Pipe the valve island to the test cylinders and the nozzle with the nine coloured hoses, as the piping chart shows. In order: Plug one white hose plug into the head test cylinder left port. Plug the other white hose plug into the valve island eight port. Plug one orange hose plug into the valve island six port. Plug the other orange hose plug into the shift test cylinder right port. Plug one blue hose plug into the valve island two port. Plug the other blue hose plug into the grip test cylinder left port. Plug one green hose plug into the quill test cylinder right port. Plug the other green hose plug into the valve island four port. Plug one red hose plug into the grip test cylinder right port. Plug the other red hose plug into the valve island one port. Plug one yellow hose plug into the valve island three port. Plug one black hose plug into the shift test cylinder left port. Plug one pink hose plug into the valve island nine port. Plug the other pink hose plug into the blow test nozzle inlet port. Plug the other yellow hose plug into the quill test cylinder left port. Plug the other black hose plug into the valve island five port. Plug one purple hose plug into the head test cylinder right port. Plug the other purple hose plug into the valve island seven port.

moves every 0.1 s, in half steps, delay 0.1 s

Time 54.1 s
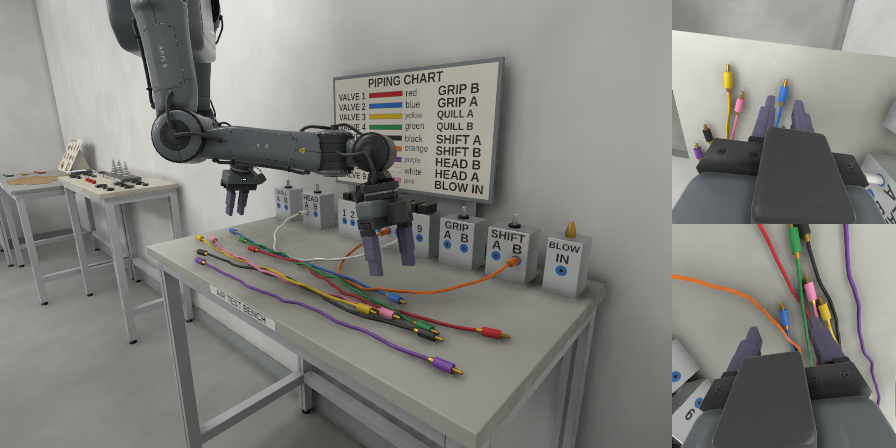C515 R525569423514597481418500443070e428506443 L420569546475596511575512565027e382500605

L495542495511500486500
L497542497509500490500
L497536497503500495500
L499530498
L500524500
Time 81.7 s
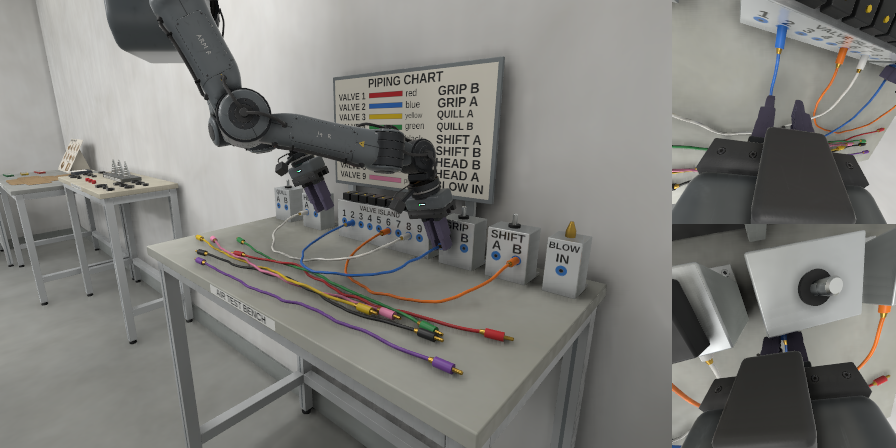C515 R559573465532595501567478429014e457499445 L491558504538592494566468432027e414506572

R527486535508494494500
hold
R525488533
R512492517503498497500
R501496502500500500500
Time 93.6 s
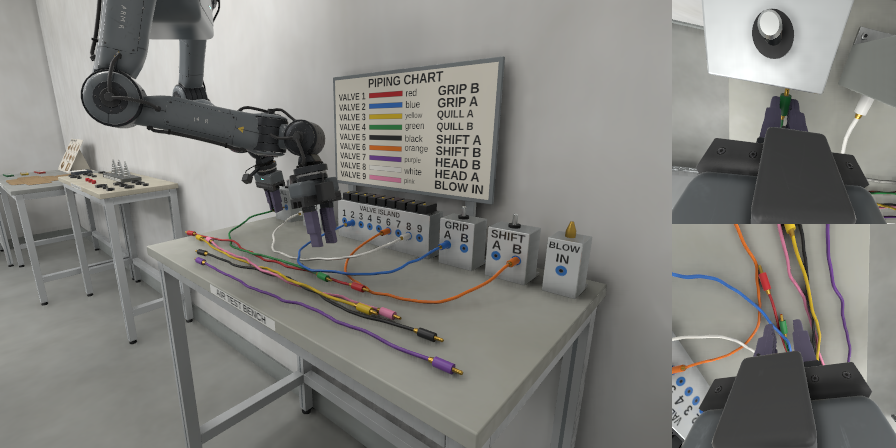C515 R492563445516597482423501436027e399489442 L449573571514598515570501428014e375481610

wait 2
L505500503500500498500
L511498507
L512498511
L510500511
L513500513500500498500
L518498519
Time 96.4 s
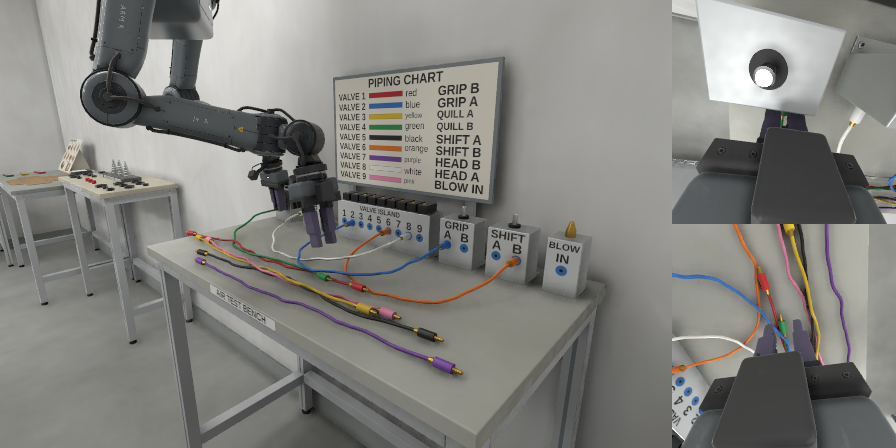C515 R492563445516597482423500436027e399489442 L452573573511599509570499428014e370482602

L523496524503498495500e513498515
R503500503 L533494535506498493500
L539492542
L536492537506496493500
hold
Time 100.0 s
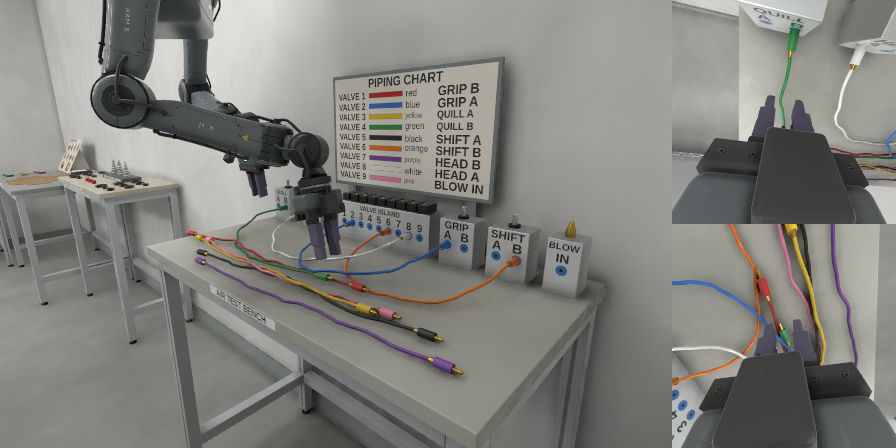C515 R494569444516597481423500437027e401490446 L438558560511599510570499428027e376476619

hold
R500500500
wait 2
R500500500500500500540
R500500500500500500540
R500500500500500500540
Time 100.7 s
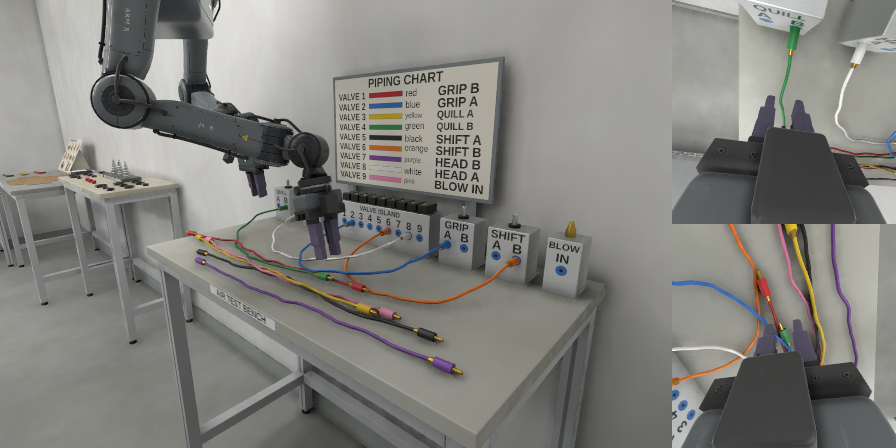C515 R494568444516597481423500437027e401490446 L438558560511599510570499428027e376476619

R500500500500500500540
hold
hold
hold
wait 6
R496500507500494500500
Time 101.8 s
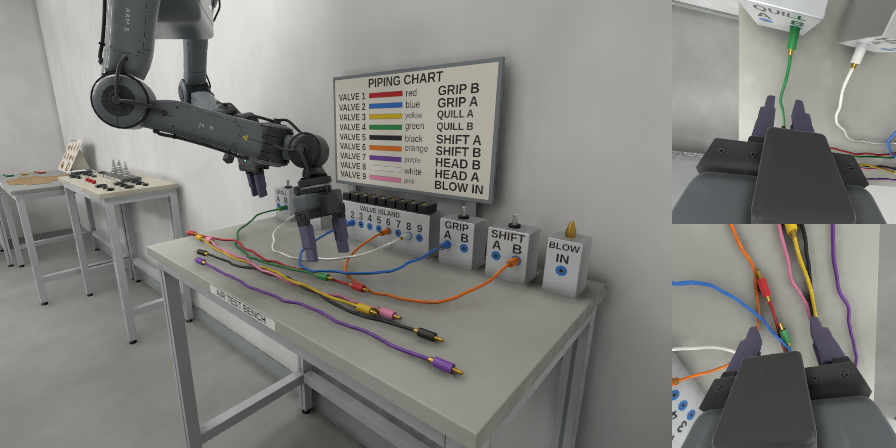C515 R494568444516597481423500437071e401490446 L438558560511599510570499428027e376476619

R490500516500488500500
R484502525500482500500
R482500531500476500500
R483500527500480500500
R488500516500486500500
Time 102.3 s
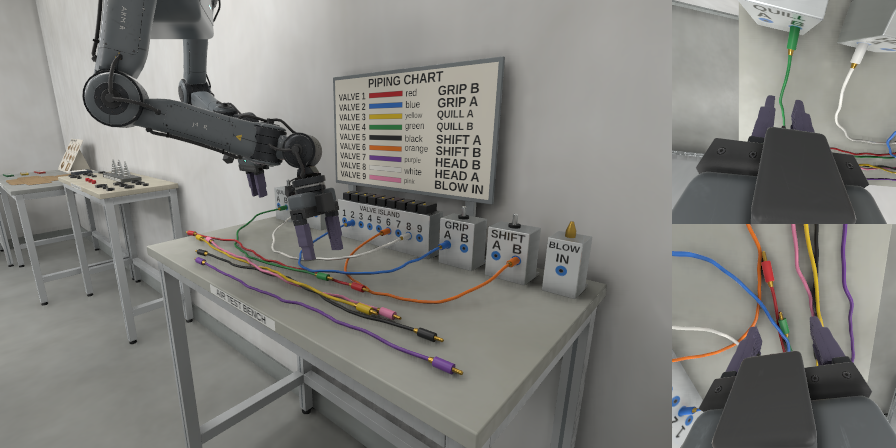C515 R491569449518597483432500427071e398489444 L438558560511599510570499428027e376476619

R494500507
R500500502
hold
hold
hold
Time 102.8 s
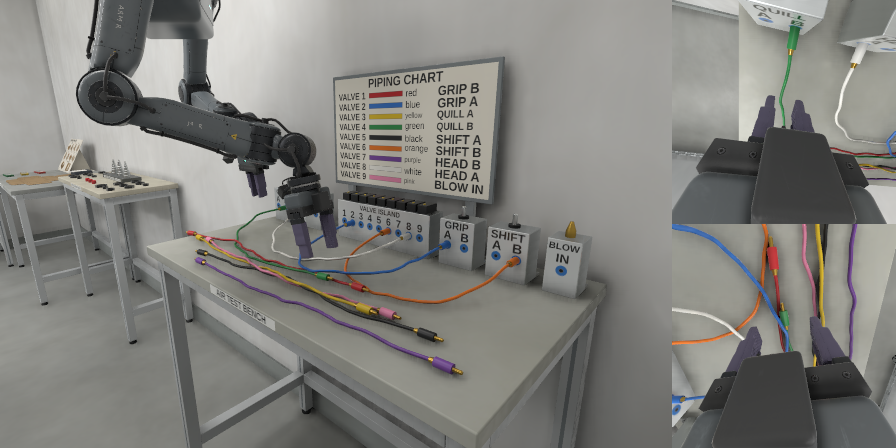C515 R490569451519597485436500423071e396488443 L438558560511599510570499428027e376476619

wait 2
R498504508503496505460
R496510516508494510460
R495514521511492515460
R492516527512490517500
R494512523513492515460
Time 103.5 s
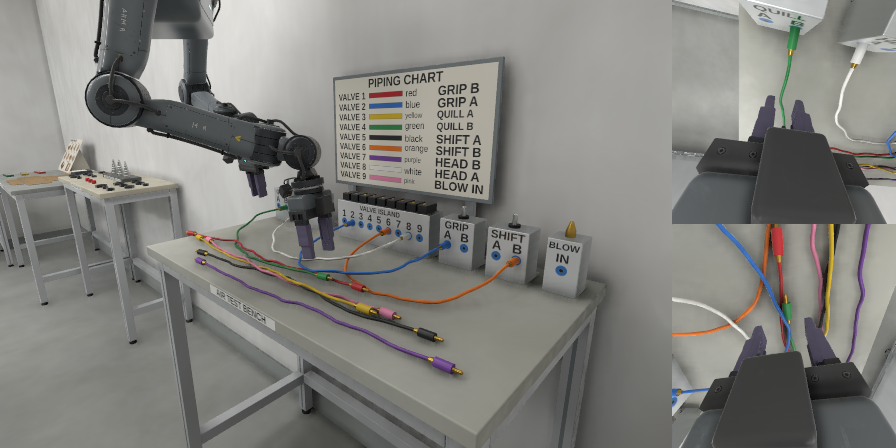C515 R489571455511599491441500420050e397489448 L438558560511599510570499428027e376476619

R496508516509494513460
R498504508504496507470
hold
hold
hold
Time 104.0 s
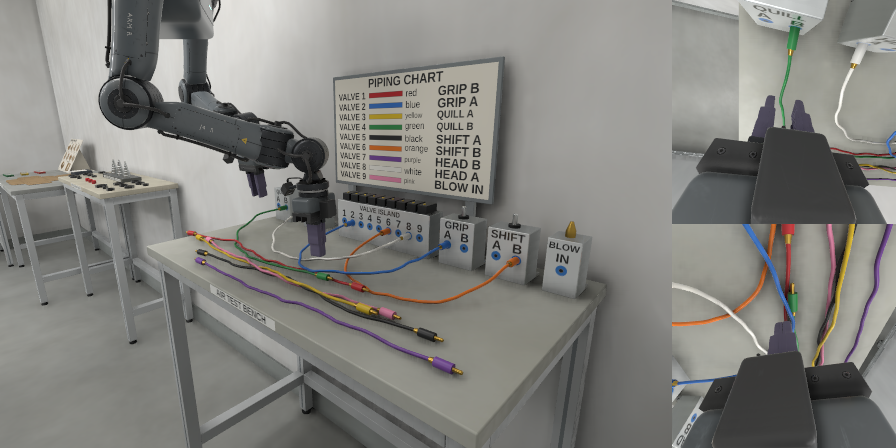C515 R488573458504600497444500417000e400490454 L438558560511599510570499428027e376476619

hold
hold
R500514498
R500528498500502498500
R502532500
R502534500
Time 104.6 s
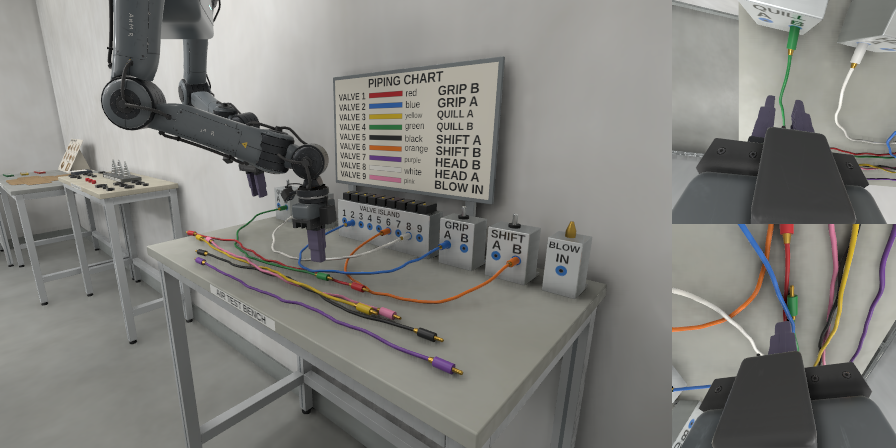C515 R488577458504600497443500418000e401490455 L438558560511599510570499428027e376476619

R502534499498500500500
R497532495
R487520487
R476510478
R468510470
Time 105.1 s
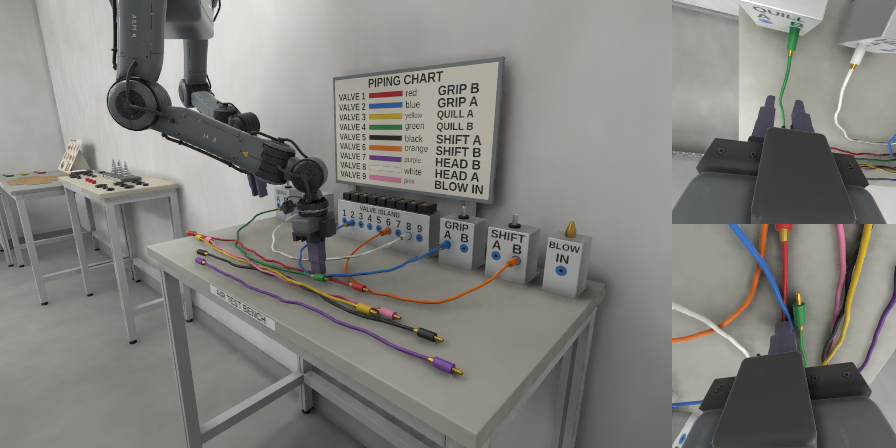C515 R488583456505600497443501418000e403490456 L438558560511599510570499428027e376476619

R466506469498502500500
R476490480495504497500
R491468487492508492540 L498498500
R502448482487510485500
R505440472486512482500
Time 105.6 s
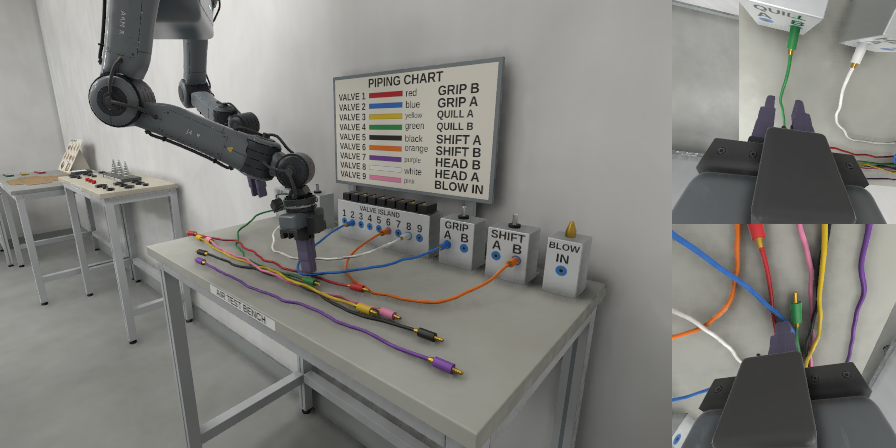C515 R483578451510599492440500420000e396489455 L438558560511599510570499428027e376476619

R502452474489510487500
R501470480492506492500e488492464
R502486492e495496478
Re499500494
hold
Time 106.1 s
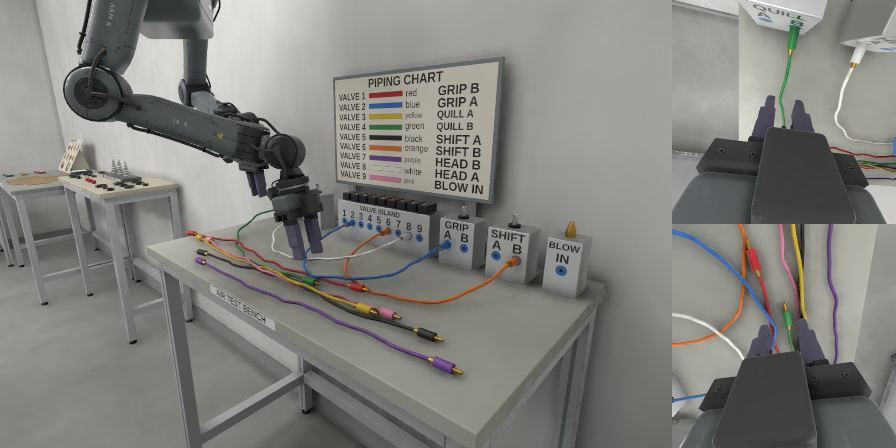C515 R484569446519597484435500424040e390486446 L438558560511599510570499428027e376476619

R502498500
hold
hold
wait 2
R498508500500502500480
R496516499
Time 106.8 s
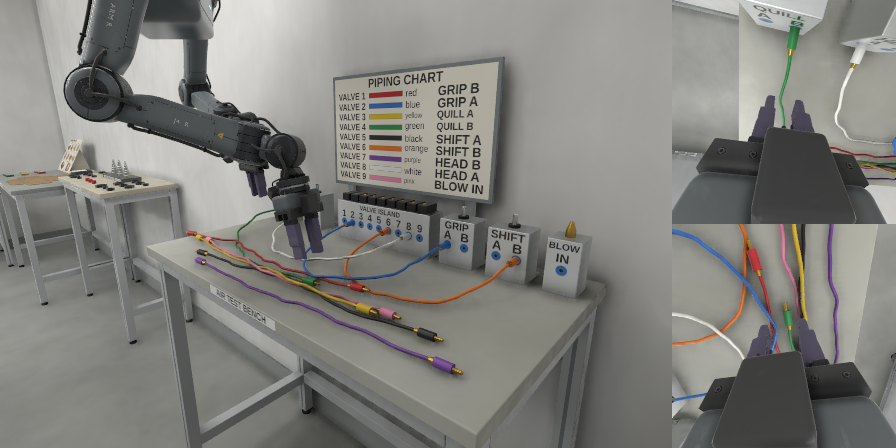C515 R484568446519597484435500424040e390486446 L438558560511599510570499428027e376476619

R496520499
R496518499
R496518499
R497518497
R499522498
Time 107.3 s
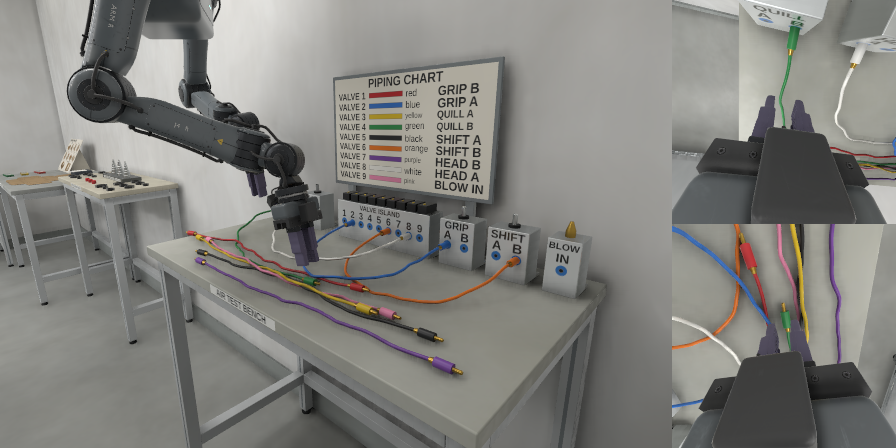C515 R483573446519597484435500424020e390486448 L438558560511599510570499428027e376476619

R500526498
R505530497500502500500
R509530498
R515518508
R519506517
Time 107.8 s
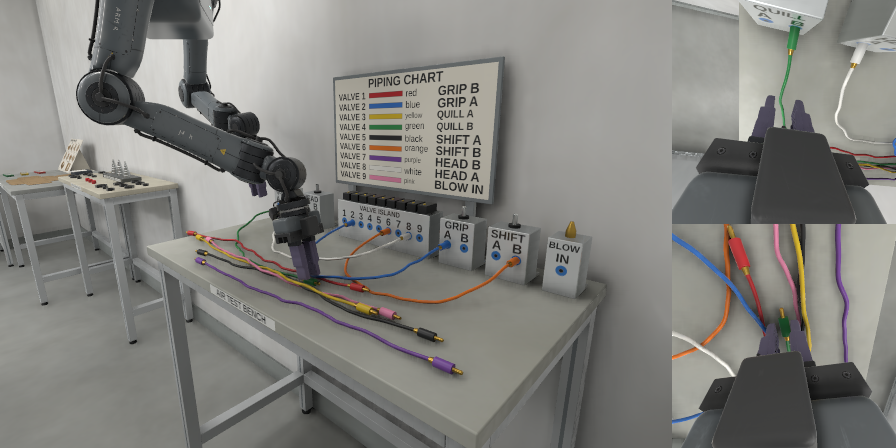C515 R484581445518597484434500425020e394488450 L438558560511599510570499428027e376476619

R522500522
R520500519
R515500516
R508500508
R500500500
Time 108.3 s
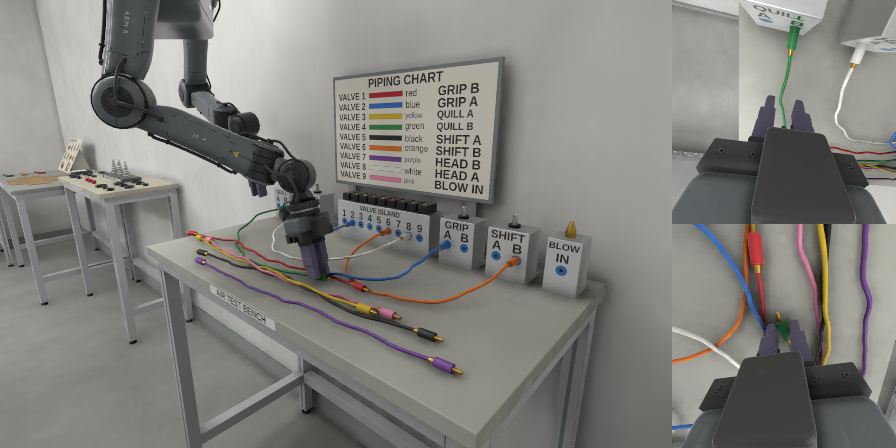C515 R489581450518597484434500425020e399489451 L438558560511599510570499428027e376476619

R495500495
R489500487
R484500482
R487502487
R495502495
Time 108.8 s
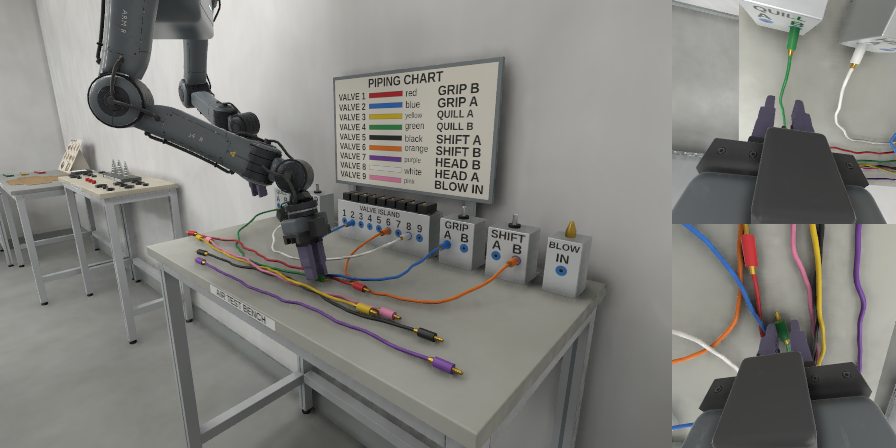C515 R487581447518597484434500425020e397489451 L438558560511599510570499428027e376476619

hold
hold
hold
hold
R498506501
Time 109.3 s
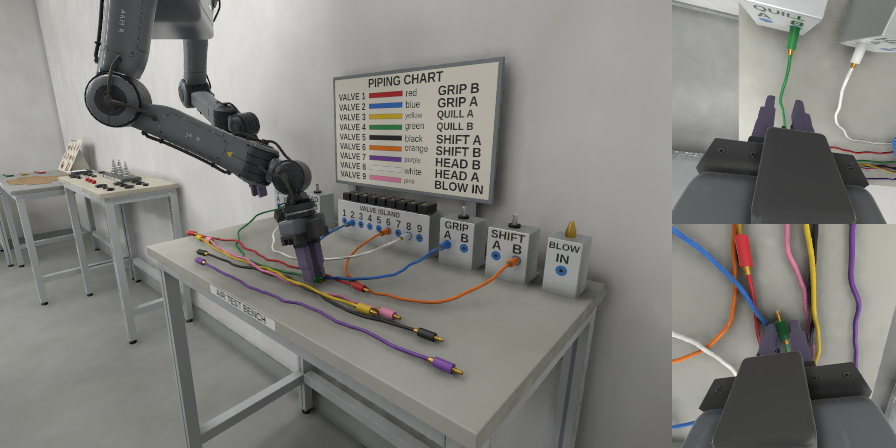C515 R486582447518597484434500425020e396489451 L438558560511599510570499428027e376476619

R495512505
R495512505
hold
hold
hold
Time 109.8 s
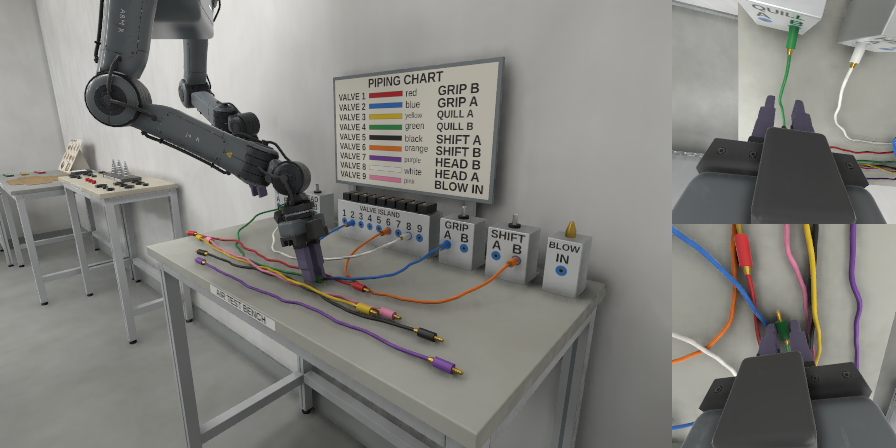C515 R486582447519597484434500425020e396489451 L438558560511599510570499428027e376476619

R493492502
R493472502500500500506
R493452494
R490442489
R488454489500500502500
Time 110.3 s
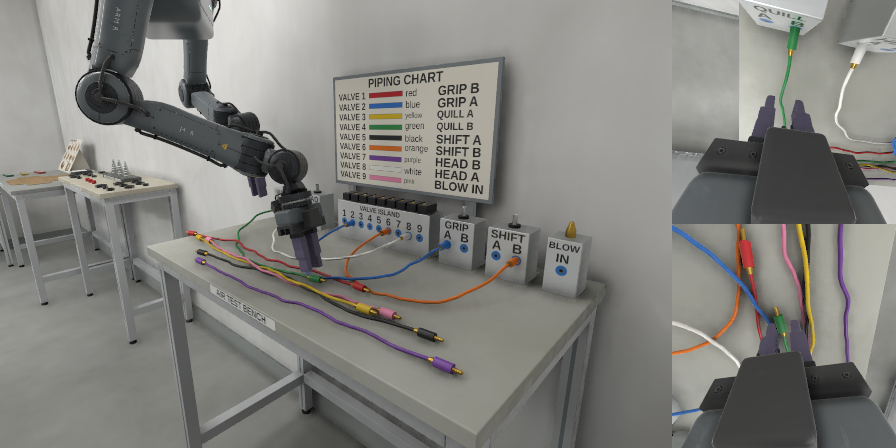C515 R485574446519597484434501425020e393488449 L438558560511599510570499428027e376476619

R491470494
R497484497
hold
hold
hold
hold
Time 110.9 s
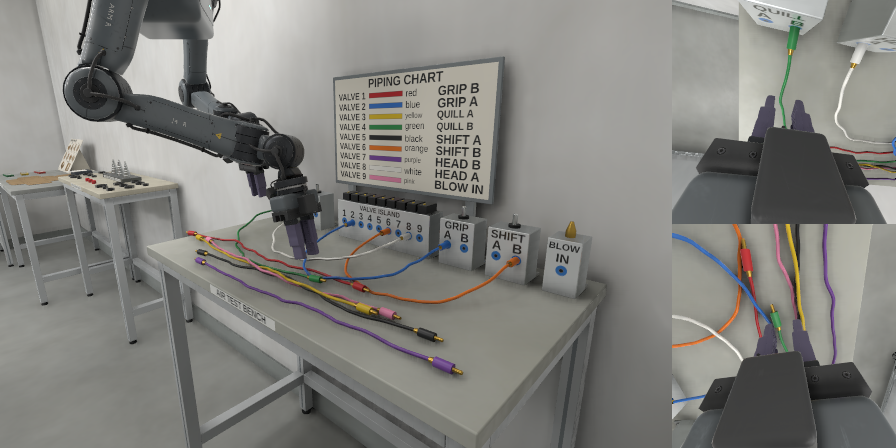C515 R483569445518597484434500425026e389486447 L438558560511599510570499428027e376476619

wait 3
R498500493502494500540
R493500486502490500540
R489500485500490500540
R493498488500492500540
R498498493500496500540
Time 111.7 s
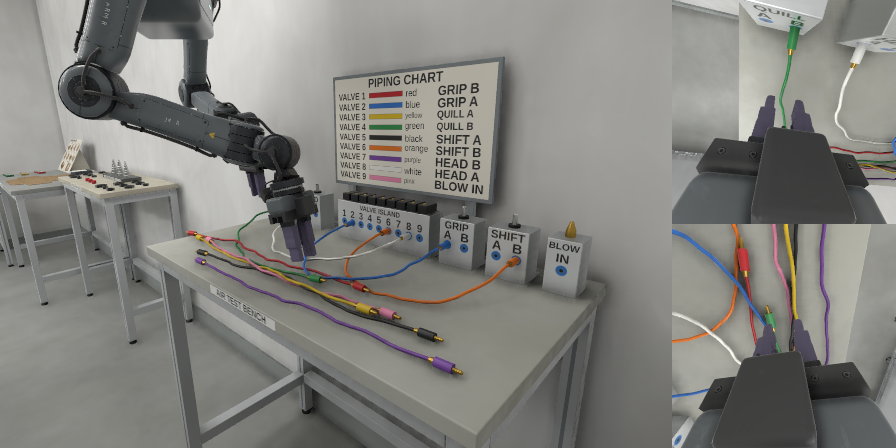C515 R481569443519597485439500421036e387485448 L438558560511599510570499428027e376476619

R499500498500498500527
hold
hold
hold
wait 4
R509500513
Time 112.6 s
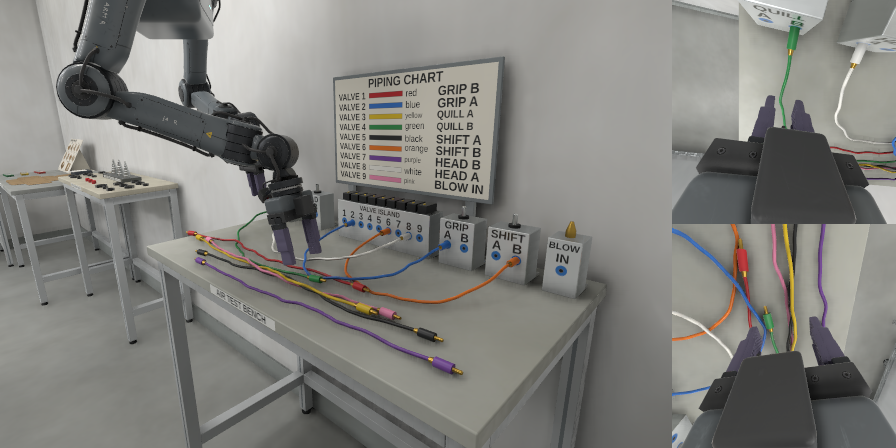C515 R481569442519597486440500420070e386485448 L438558560511599510570499428027e376476619

R520500527
R533500543500502500500
R538500548
R533500541500502500500
R522500530
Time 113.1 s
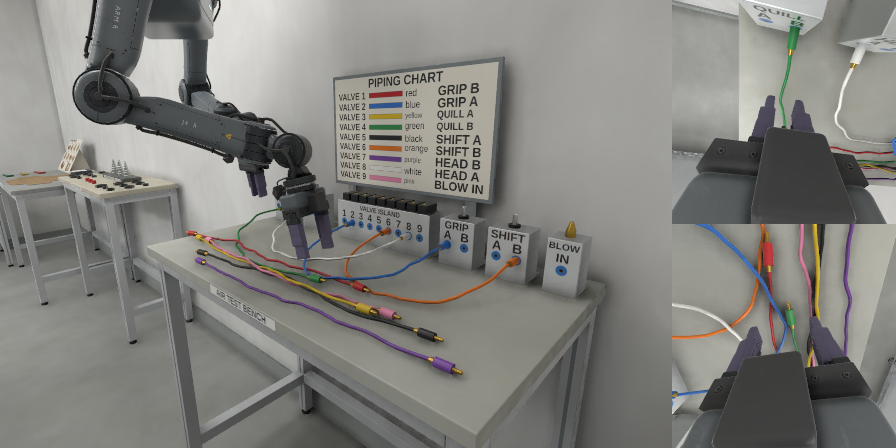C515 R489569451519597486439500421070e393487446 L438558560511599510570499428027e376476619

R509500514
hold
hold
hold
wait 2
R497506497500500500460
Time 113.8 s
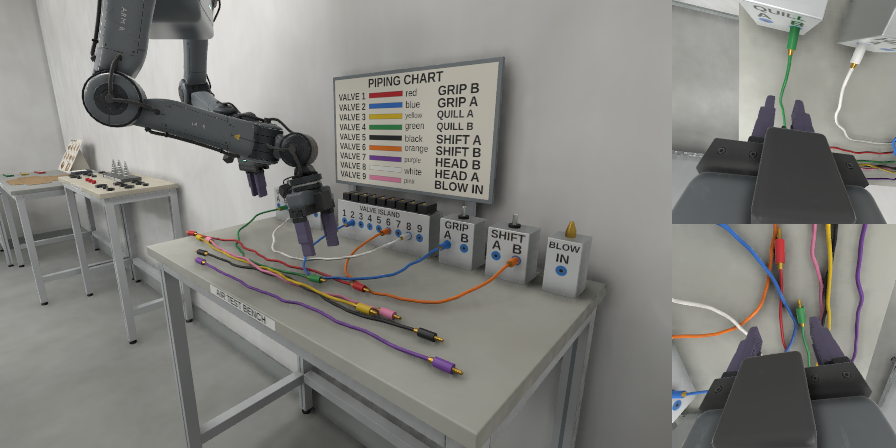C515 R490569454519597485439500421070e397489446 L438558560511599510570499428027e376476619

R492512492500500500460
R488514489500500500460
R488512489e493496496
R490512489
R492514490500498500460
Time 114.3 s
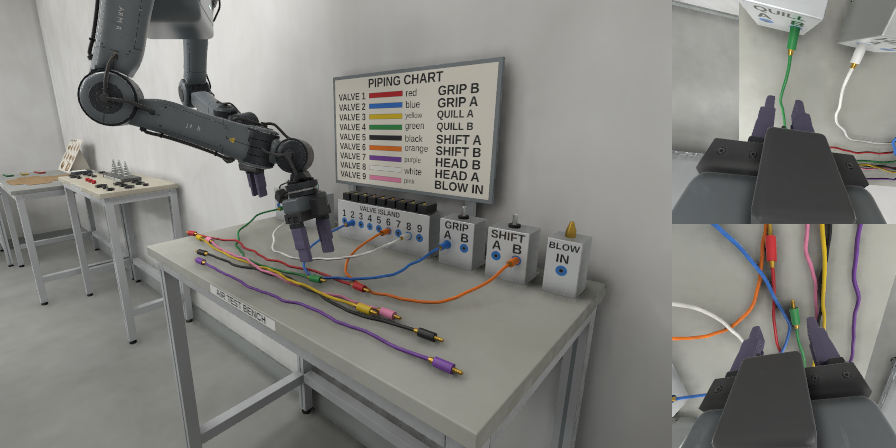C515 R488572452519597485439500421056e395488446 L438558560511599510570499428027e376476619

R490514491500498500472
R490514489
R492516490
R496520491
R500528492
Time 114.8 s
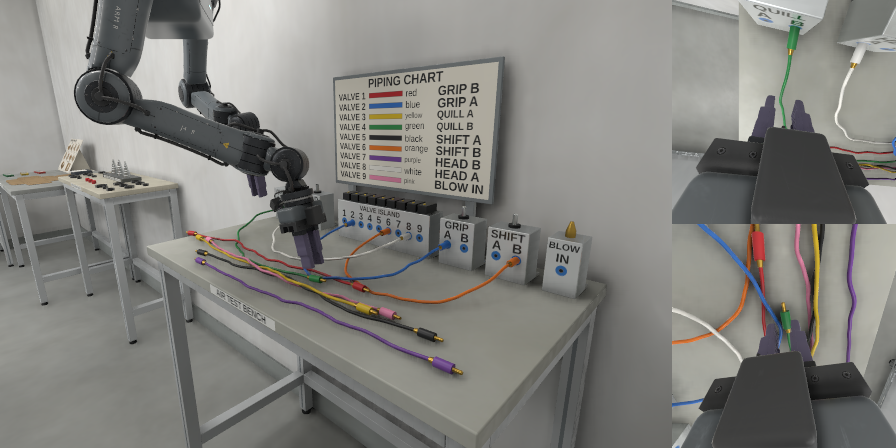C515 R486576449519597486439500420021e393487447 L438558560511599510570499428027e376476619

R502534490
R498522483
R489508479
R481500475
R483500477
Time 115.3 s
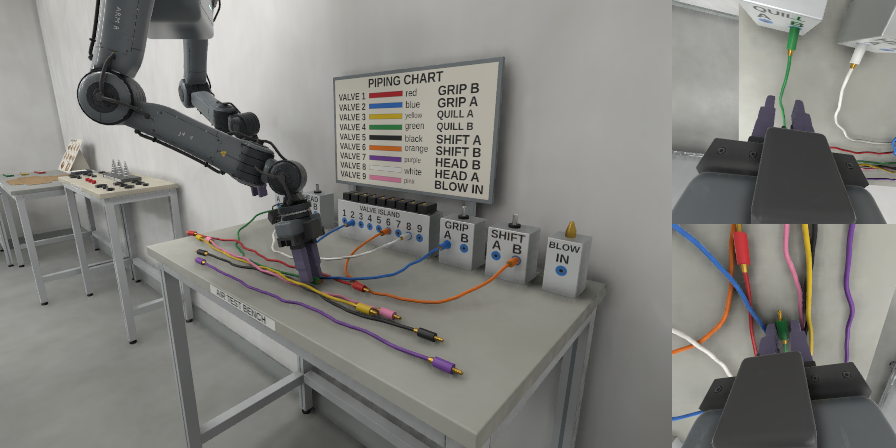C515 R484582445519597486439500420021e394488449 L438558560511599510570499428027e376476619

R488500481
R493500488
R499500498
R503500505
R511500513
